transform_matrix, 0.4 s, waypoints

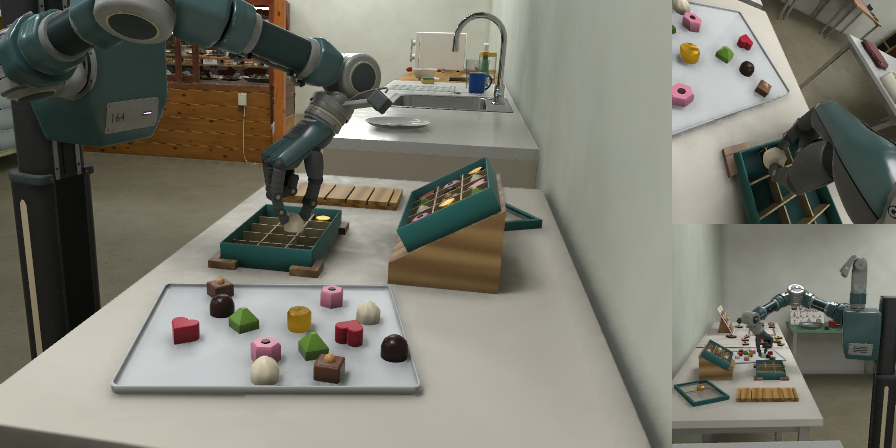R 522 -104 83, 0 -1 -100, -50 -86 1, 9, tips 15 29 124, 16 63 125, 7 44 68, -10 41 61, -22 40 55. Base. Camera 992 -927 352, -42 86 -29, 90 44 3
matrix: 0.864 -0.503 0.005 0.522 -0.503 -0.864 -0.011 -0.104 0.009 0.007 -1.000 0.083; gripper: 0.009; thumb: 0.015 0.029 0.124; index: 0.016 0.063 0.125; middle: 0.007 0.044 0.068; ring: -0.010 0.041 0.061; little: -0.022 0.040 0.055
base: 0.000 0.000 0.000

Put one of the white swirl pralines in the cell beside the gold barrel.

matrix: 0.864 -0.503 0.003 0.502 -0.503 -0.864 -0.006 -0.009 0.006 0.004 -1.000 0.075; gripper: 0.000; thumb: 0.016 0.034 0.123; index: 0.016 0.059 0.124; middle: 0.007 0.043 0.069; ring: -0.010 0.041 0.060; little: -0.021 0.040 0.055
